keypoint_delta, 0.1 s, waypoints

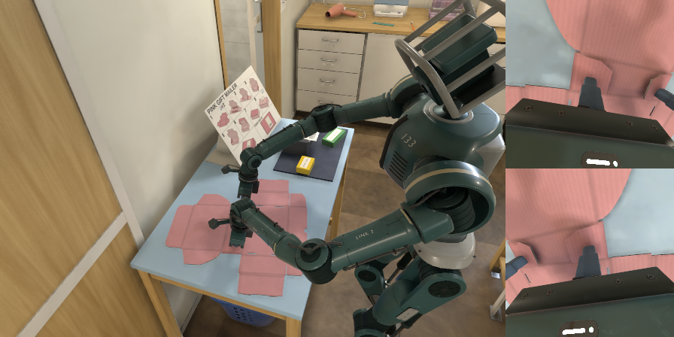R -98 995 950, -21 97 -14, 9 17 98, 0. L -116 998 784, -19 96 18, 12 -16 98, 0. Base. Camera 1019, -4 65 76, 100 6 0

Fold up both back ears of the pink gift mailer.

R499502500499499495500501505 L500500500500500500500500500 B500500500
